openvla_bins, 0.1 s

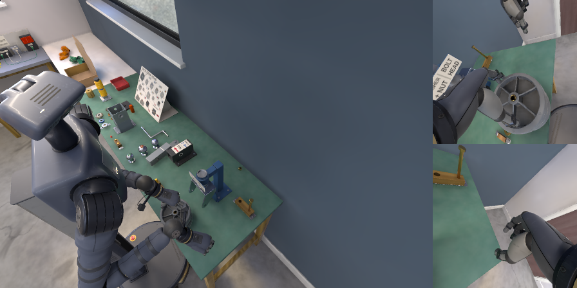R -57 450 961, 1 65 76, 99 12 -12, 28, tips 15 17 124, 15 76 125, 6 44 75, -10 40 66, -22 40 60. L -215 330 1084, 3 67 74, -99 -10 14, 96, tips 15 11 123, 23 -105 124, 6 -100 125, -10 -40 66, -21 -40 59. Base. Camera 1178, -2 -65 -76

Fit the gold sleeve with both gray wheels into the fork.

128 128 128 128 128 128 74 128 128 128 128 128 128 128 128 128 128 128 128 128 128 128 128 128 128 128 128 128 255 128 128 128 128 128 128 128 128 128 128 128 128 128 128 128 128 128 128
